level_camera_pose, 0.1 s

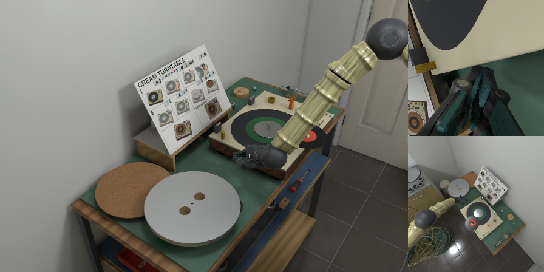R 126 951 1126, -40 59 70, -3 76 -65, 3. Base. Camera 1042, -1 60 80, 100 1 0
R532738532460559570497576435003 B500500500

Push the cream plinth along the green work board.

R535739537462559571496576435006
